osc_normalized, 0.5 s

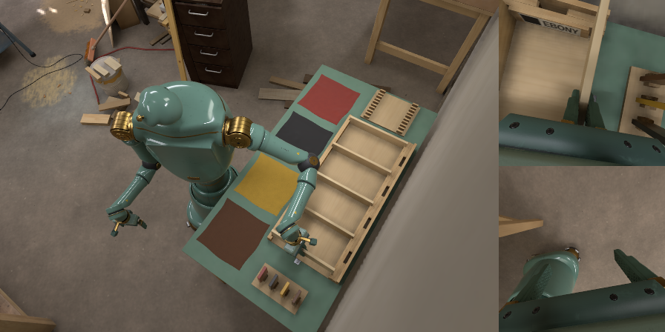R 342 -329 722, 0 0 -100, 0 -100 0, 110. L 428 523 880, 18 34 -92, 88 -47 0, 11. Base. Camera 793 480 2396, -44 -14 -89, -12 99 -9

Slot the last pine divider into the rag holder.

[0.000, 0.000, 0.000, 0.000, 0.000, 0.000, -1.00, 0.002, 0.001, -0.029, 0.000, 0.000, 0.000, 0.99, 0.000, 0.000, 0.000]
